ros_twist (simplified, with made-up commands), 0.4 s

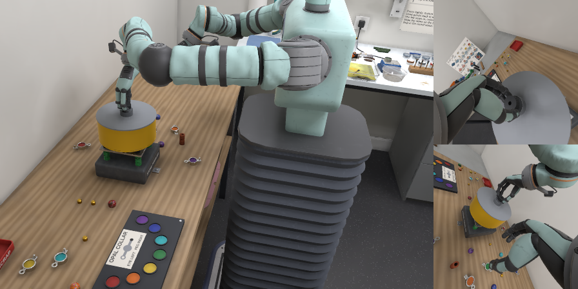R 392 -85 253, 0 0 -100, 83 56 0, 49, tips 13 8 105, 20 70 106, 5 71 105. L 495 95 230, -1 -12 -99, 1 -99 12, 25, tips 14 -20 105, 20 -58 106, 5 -56 105. Base. Camera 99 1081 822, 10 -82 -57, -98 -17 7

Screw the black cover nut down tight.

right_twist: {linear: {x: 0.000, y: 0.000, z: 0.000}, angular: {x: 0.00, y: 0.00, z: 0.00}}
right_gripper: {position: 0.050}
right_thumb: {thumb_x: 0.000, thumb_y: 0.000, thumb_z: 0.000}
right_index: {index_x: 0.000, index_y: 0.000, index_z: 0.000}
right_middle: {middle_x: 0.000, middle_y: 0.000, middle_z: 0.000}
left_twist: {linear: {x: 0.000, y: 0.000, z: -0.002}, angular: {x: 0.01, y: 0.00, z: 1.41}}
left_gripper: {position: 0.037}
left_thumb: {thumb_x: -0.001, thumb_y: 0.014, thumb_z: 0.000}
left_index: {index_x: 0.001, index_y: -0.017, index_z: -0.001}
left_middle: {middle_x: 0.000, middle_y: -0.019, middle_z: 0.000}
cmd_vel: {linear: {x: 0.000, y: 0.000}, angular: {z: 0.000}}
